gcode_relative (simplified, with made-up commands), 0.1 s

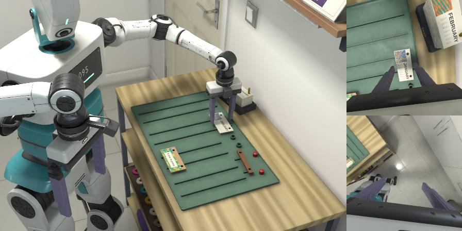R 372 -347 405, 0 0 -100, 0 -100 0, 128. L 431 478 43, 0 0 -100, 75 66 0, 68. Base. Camera 837 -898 1149, -32 72 -61, 91 41 0

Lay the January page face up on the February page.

T2 G91 G1 X0.2 Y-0.1 Z-4.5
